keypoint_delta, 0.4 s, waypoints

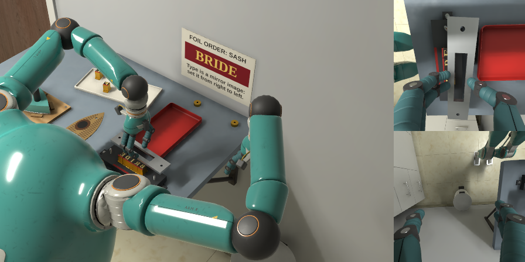R 174 987 870, 0 100 0, -80 0 61, 126, tips 0 -75 146, 12 74 147, -12 74 147. L -143 1123 1112, 0 100 0, 65 0 76, 30, tips 0 23 144, 12 -24 146, -12 -24 146. Base. Camera 1207, 2 68 73, 100 -3 0

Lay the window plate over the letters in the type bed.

R500500500500500500500500500 L483508493488500488510499507t500481492i500514496m500514496 B500500500
